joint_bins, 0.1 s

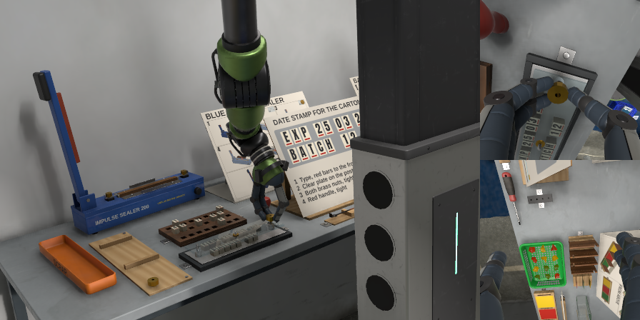R joints 42 64 22 -28 -115 -47, 529 -683 362, 0 0 -100, 100 0 0, 126, tips 0 -75 146, 12 74 147, -12 74 147. L joints -33 19 49 27 -98 40, 401 -42 48, 0 0 -100, -98 -19 0, 16, tips 0 17 146, 12 -16 147, -12 -16 146. Torso joints 841. Base. Camera -720 778 605, 80 -53 -28, -57 -82 -9

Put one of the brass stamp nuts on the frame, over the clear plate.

129 123 135 125 129 121 255 128 130 128 128 126 128 128 126 128 128 128 128 128 128 128 3 128 128 128 128 127 128 128 128 128 128 128 128 128
